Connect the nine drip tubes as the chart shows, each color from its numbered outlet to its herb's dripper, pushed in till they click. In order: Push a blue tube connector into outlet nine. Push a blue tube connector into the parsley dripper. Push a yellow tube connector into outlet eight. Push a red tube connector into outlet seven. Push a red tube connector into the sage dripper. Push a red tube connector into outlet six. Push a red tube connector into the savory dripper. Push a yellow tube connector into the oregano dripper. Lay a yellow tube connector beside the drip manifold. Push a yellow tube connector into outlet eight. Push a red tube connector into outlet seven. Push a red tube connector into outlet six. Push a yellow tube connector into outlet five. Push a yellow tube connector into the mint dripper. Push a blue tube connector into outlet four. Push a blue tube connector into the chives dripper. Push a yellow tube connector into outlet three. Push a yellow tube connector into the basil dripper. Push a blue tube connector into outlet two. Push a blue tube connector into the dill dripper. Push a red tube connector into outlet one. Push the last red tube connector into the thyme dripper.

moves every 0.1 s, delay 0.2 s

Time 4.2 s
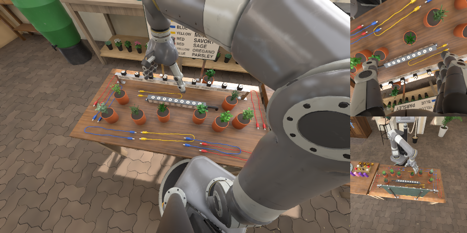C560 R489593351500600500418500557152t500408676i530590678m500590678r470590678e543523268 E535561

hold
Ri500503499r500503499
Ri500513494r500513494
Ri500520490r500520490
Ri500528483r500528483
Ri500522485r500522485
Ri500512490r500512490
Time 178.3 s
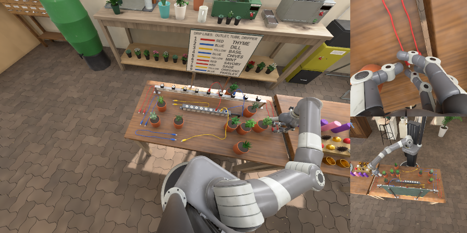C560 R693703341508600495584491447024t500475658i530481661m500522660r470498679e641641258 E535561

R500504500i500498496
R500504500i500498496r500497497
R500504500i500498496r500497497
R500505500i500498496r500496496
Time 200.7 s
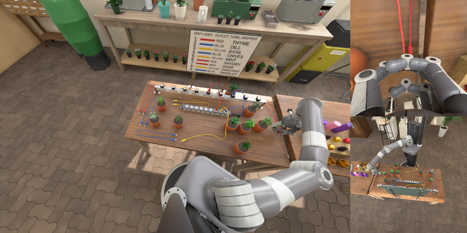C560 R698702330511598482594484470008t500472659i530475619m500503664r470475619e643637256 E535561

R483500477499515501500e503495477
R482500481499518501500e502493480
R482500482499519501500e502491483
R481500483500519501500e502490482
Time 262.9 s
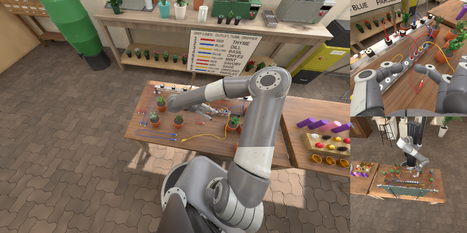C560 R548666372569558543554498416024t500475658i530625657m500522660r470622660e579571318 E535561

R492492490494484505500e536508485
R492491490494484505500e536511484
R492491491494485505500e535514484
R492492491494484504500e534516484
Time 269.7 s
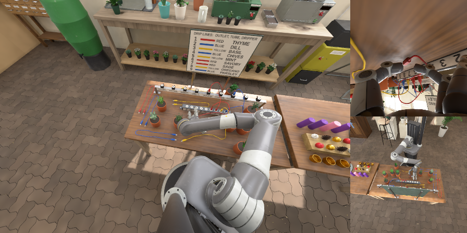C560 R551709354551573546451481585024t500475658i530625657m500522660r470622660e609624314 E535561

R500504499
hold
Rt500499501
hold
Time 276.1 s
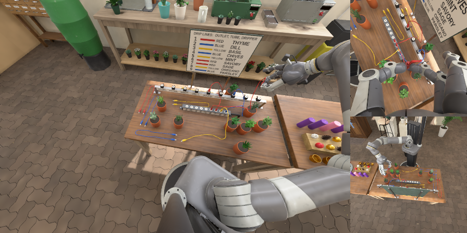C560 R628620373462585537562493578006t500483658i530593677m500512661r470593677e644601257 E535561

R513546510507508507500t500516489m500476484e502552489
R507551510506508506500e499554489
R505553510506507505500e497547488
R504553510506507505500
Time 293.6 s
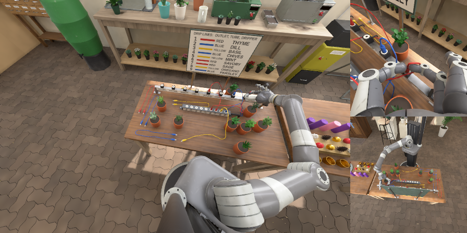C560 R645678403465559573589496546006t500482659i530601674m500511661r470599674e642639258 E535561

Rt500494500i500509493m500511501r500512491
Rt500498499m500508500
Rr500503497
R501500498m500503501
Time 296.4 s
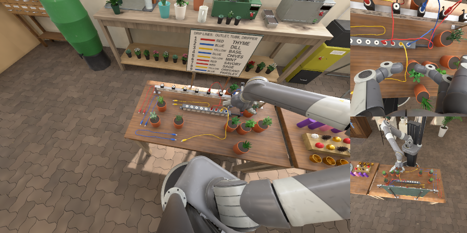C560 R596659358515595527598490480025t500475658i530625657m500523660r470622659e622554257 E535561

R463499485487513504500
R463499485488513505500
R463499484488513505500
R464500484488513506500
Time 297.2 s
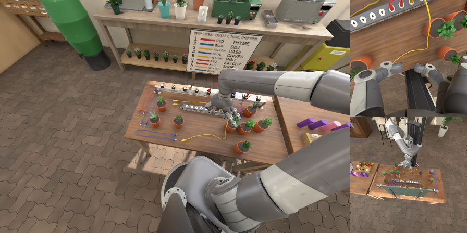C561 R564660343507599488583487446025t500475658i530625657m500523660r470622659e604545276 E535561

R471525487490513509500e520533522
R473528487491513509500e527542520
R473528487491513509500e525542517
R473528486492514509500e524544514
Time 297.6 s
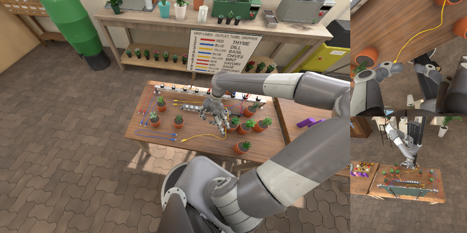C561 R549669335490595471570486430025t500475658i530625657m500523660r470622659e610558288 E535561

R474529486492514509500e524545510
R475529486493514509500e525549506
R474529486494514510500e521546503
R473528486494514510500e518540500
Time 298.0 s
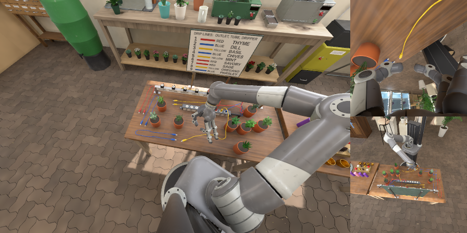C560 R538680330474589464558484420025t500475658i530625657m500523660r470622659e617573292 E535561

R474528486494514510500
R477528486495513510500
R480528488497511509500
R485523491498509506500
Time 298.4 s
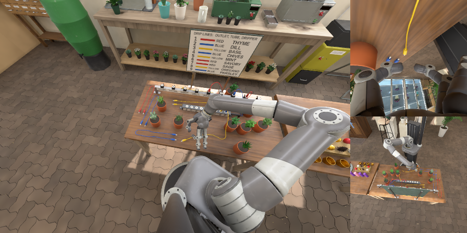C560 R526693324454580462542483411024t500475658i530625657m500523660r470622659e625591293 E535561

R492517495499505504500
R497510498500502502500
hold
hold
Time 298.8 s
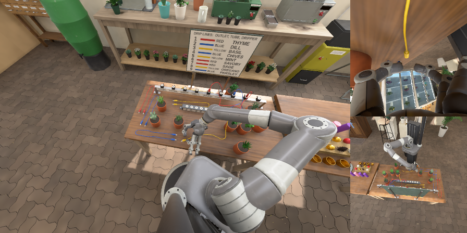C560 R519703320441573466533482407024t500475658i530625657m500523660r470622659e629604292 E535561

hold
R500504500500501500500
R501509500
R501514500500501500500
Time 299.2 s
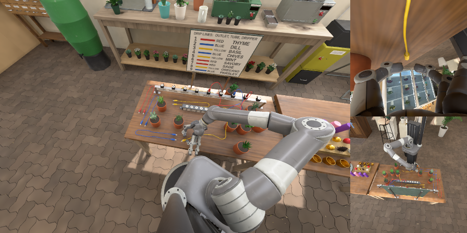C560 R519704320441573466532483407024t500475658i530625657m500523660r470622659e629605292 E535561

R501515500500502500500
R501511500
R501506500
hold
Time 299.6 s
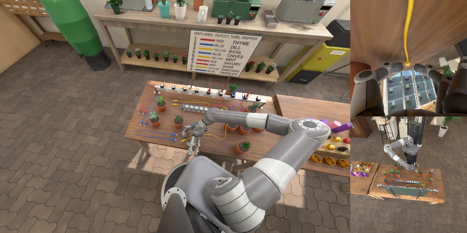C561 R519710320440573467530482406024t500475658i530625657m500523660r470622659e629609292 E535561

R501502500
hold
Rt500500501
Rt500503501m500496500r500503498
Rt500504501m500495500
Rm500495500
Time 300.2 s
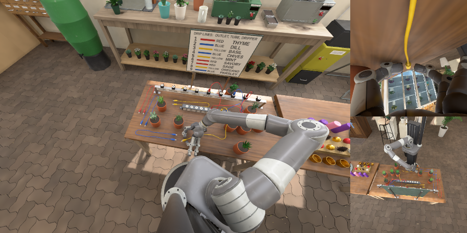C560 R519710320440573468530483406024t500476657i530625657m500523660r470622659e629609293 E535561

Rt500504501m500495500
Rt500503500m500495500
Rt500503500m500495500
Rt500503500m500495500
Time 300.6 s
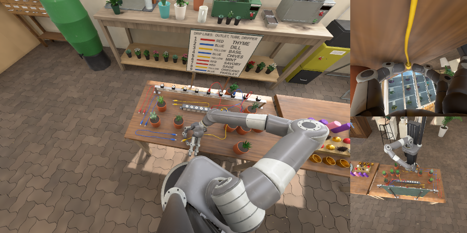C560 R519710320440573468530483406015t500479658i530625657m500517660r470624657e629609292 E535561

Rt500504500m500495500
Rt500501500m500500499
Rt500504498i500497502m500491495r500497503
Rt500509494i500494505m500482488r500493506
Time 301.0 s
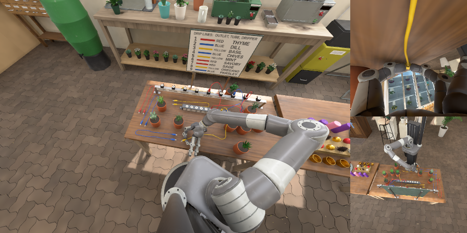C560 R519711320440573468530483406007t500482658i530625657m500513661r470625657e629609292 E535561

Rt500513492i500493506m500476484r500493506
Ri500492506r500492506
R500498500t500514492i500492506m500475484r500492506
R500494500i500492506r500492506
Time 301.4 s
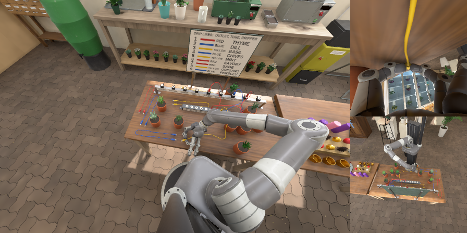C560 R519711320440573468530483406007t500482658i530620661m500513660r470619662e629609293 E535561

R501486501501499498500i500492505m500478486r500492505
R503477502501497497500t500511493i500492505m500483490r500492505
R506468505502494494500t500507496i500492505m500488494r500492505e492467503
R509462509504491491500t500508495i500492505m500487493r500492505e488458504
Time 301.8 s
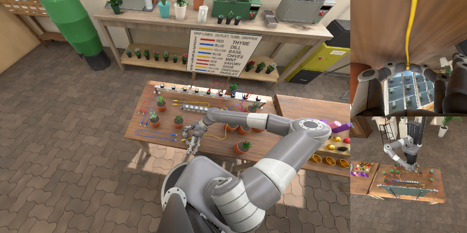C560 R520706320442574468530483406006t500482658i530609669m500512660r470609669e629603292 E535561

R511459511505490489500t500510494i500492505m500485491r500492504
R513458511506489488500t500511493i500494503m500483489
R513458511507488488500t500513492i500497501m500480487
R513458511507488488500t500514491m500478485r500496501
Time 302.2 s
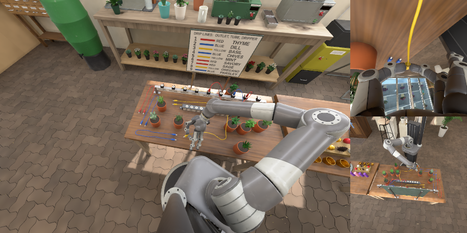C560 R525690324457584467540484410006t500482658i530600675m500512661r470599675e622582293 E535561

R513458511507488488500t500515490i500498500m500476484
R513458511508488488500i500497501e479461489
R513458511508488489500
R514458511508489489500
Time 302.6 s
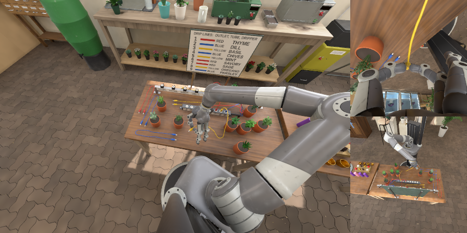C561 R530674328476592471551486415006t500482658i530597675m500512661r470595676e614566291 E535561

R516459513509489489500
R518461514510489489500e486473480
R523463517510489490500
R526464520510489490500
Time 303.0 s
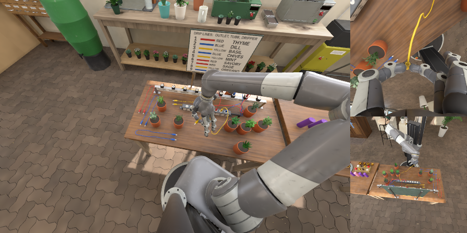C560 R537655334496598481563488423006t500482658i530594676m500512661r470594676e606551283 E535561

R527465522511489491500
R527466523511489491500e501490480
R529466522511489491500e504494481
R529466522512489491500e507497480
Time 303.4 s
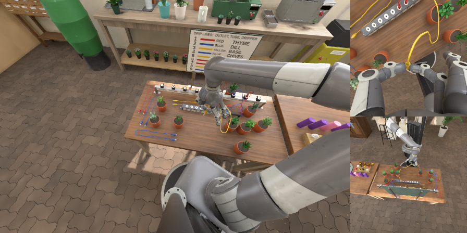C560 R548639342512599498573490433006t500482658i530594676m500512661r470594676e603543273 E535561

R528466522513490492500
R528467522513490493500
R529467522513490493500
R529467522513489493500e522513483
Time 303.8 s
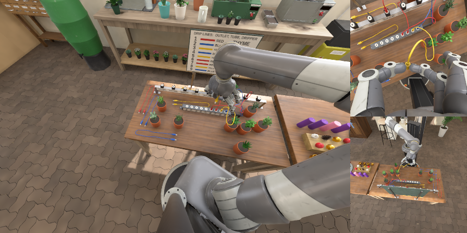C560 R561624353523595519582491444006t500482658i530594676m500512661r470594676e607541264 E535561

R530469522514490494500e526519485
R532472522514491495500e527523486
R535481522512492496500e529528488
R538491522510492496500e530533492
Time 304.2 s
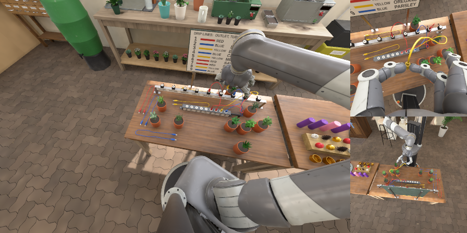C560 R574609363527587541590493456006t500482658i530594676m500512661r470594676e616547257 E535561

R543500523509493497500e531538493
R546507523509495498500e530542494
R547510522508496498500e528545494
R547510522508495499500e525548495
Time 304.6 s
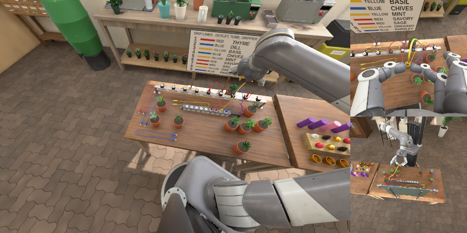C561 R590604373525578557594494467006t500482658i530594676m500512661r470594676e629561253 E535561

R547510523508495499500e523550495
R547512521508495499500e519549496
R544518517506496499500e515545495
R542523513505498499500e512543494
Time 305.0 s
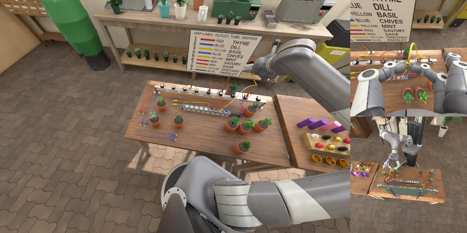C560 R614607384522570568596495474006t500482658i530594676m500512661r470594676e641586251 E535561

R538531507504499500500e510542492
R535538502502499500500e508541490
R535541499e506539488
R534541498e504538488
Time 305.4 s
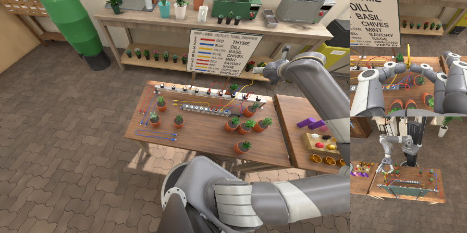C561 R630616389520566572597496477006t500482658i530594676m500512661r470594676e645599249 E535561

R533541498
R533541498e500535491
R532543498e499535492
R530544498e498533493
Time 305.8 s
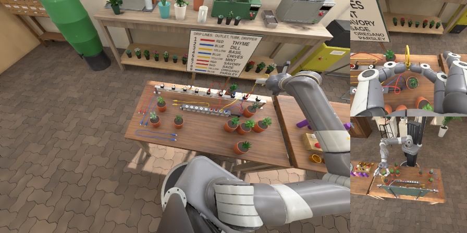C560 R647637388520566573597495478006t500482658i530594676m500512661r470594676e647620243 E535561

R527544499e497531493
R525544500e495531496
R523544503e494530500
R520541507e495523505
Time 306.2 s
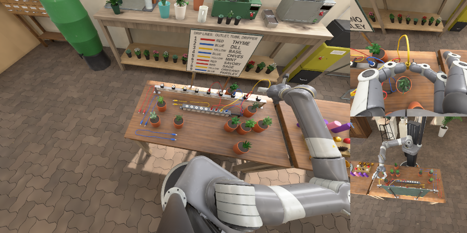C560 R659653388520566573597496478006t500482658i530594676m500512661r470594676e646629241 E535561

R515533514e496515512
R510522519e496511518
R505513516
R502507510t500516489m500477485
